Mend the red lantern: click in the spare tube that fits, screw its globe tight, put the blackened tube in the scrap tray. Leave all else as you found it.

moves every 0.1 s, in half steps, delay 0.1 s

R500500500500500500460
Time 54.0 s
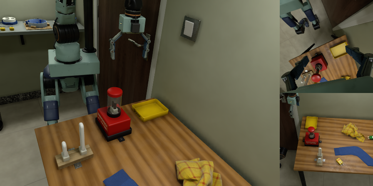C533 R498589460500600500593500537138e424497502

R498498487500520500460
R493496468500550500460
R489494448500578500460
R485492437500594500460
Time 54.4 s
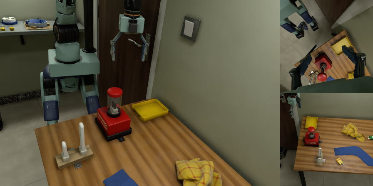C533 R497589455500600500599500513112e425497501

R486492433500602500471
R486492433500602500500
R485492432500604500500
R486492433500602500500
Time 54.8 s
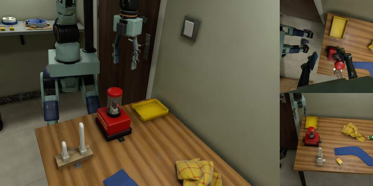C533 R494587440500600500581500441076e427498496

R486492433499604502500
R486492433499602502500
R486492433497604500500
R487492436497602500500
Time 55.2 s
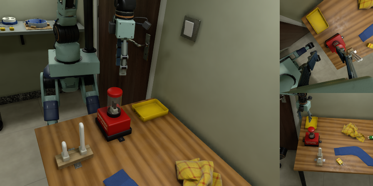C533 R491585425500600500515500401076e431501489

R487496439499598502500
R489502443500588500500
R491514458500564500500
R494526476497536500500
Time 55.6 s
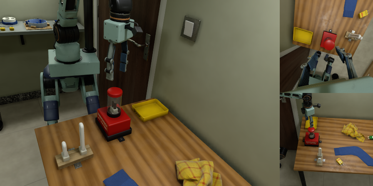C533 R488585413500600501449501414076e436504483

R498524490497516500500
R500512497
hold
hold
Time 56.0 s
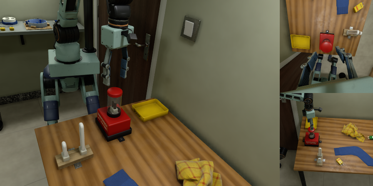C533 R488589411500600500439500421076e437505481

hold
R501520496500502500500
R504542493500506500500
R504558493500508500500
R503558497500508500500
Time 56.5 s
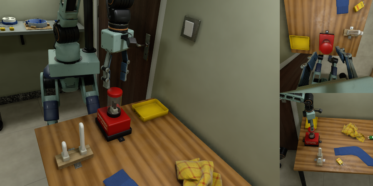C533 R488593410500600500438500422076e438506480

R500548500500506500500
R500534500500504500500
R499518502
hold
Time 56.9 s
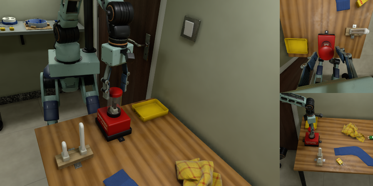C533 R489604409500600500434500425076e440508478

hold
hold
R500500500500500500460
R500500500500500500460
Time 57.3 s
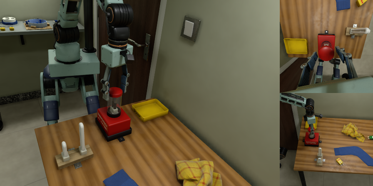C533 R489604409500600500434500425076e440508478

R500500500500500500460
R500500500500500500460
R500500500500500500460
R500500500500500500490
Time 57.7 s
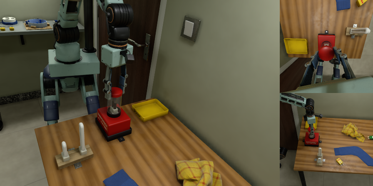C533 R489604410500600500434500425057e440508478

R500500500500494500490
R500500500500470500490
R500500500500442500500
R500500500500414500500
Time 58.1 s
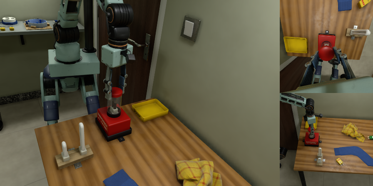C533 R489604410500600500441500419056e440507478

R500500497501396498500
R500500497501392498500
R500500497500394500500e482502484
R500500497502392501500
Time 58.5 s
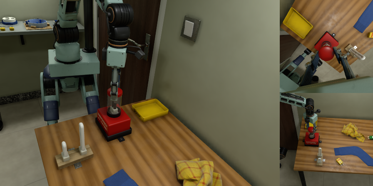C533 R489604410500600500509500400056e437507476

R500500497503392500500
R500500497503390500500
R500500500503392500500
R501500498502394501500
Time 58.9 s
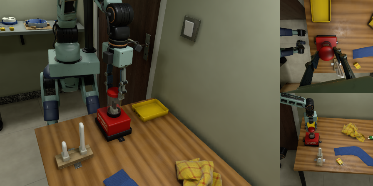C533 R489604410500600500579500439056e434508473

R501500498502392501500
R501500498502390501500
R501500498500392500500
R501500498500390500500
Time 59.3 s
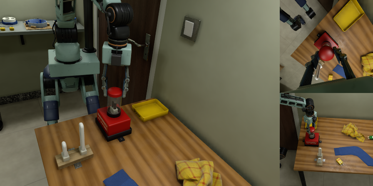C533 R488604410500600500599500515056e431508471

R503500497502390501500e481508479
R503500497502390501500
R504500498500390500500
R503500500500394500500
